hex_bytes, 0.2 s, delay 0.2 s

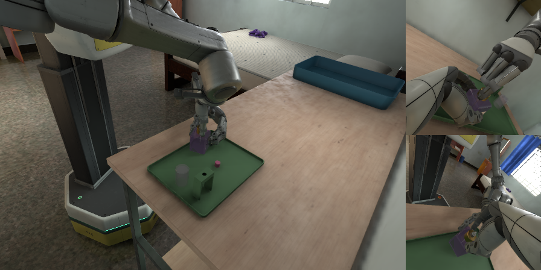R 27 389 567, 1 100 2, -9 -2 100, 19, tips 14 26 134, 17 75 135, 7 47 80, -11 44 71. L 34 428 577, -42 38 -82, -89 0 46, 47, tips 13 -17 134, 25 -80 136, 7 -79 135, -10 -78 131. Camera 478, 5 59 80, 100 -8 0

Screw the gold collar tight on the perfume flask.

7F680580180C811833DF080984C8008027D2801800800800800800800800801800800800800B04800800800800800800800800800800800800
